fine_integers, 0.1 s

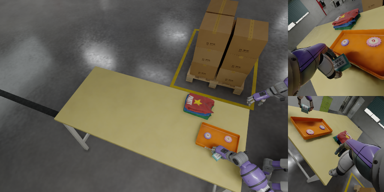R 421 -307 173, 0 0 -100, 94 34 0, 59, tips 15 10 125, 21 84 125, 4 84 126, -13 84 122. L 595 159 93, 0 0 -100, -84 55 0, 44, tips 15 -18 124, 21 -77 125, 4 -77 125, -13 -77 122. Base. Camera 852 757 1432, 27 -53 -80, -92 -38 -5
42139,-30660,17279,-17986,-25733,17,5910,1456,982,12459,2138,8389,12530,374,8395,12558,-1260,8445,12160,59475,15930,9256,-14912,27623,2,4437,1489,-1756,12401,2100,-7667,12505,395,-7719,12491,-1261,-7733,12151,0,0,0

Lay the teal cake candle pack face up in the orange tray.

42140,-30664,17277,-17984,-25732,9,5945,1468,1040,12456,2135,8408,12530,378,8393,12562,-1255,8375,12162,59571,13479,9207,-15217,27460,7,2964,1484,-2349,12327,2096,-7295,12455,396,-7567,12452,-1259,-7643,12143,-5,-6,1
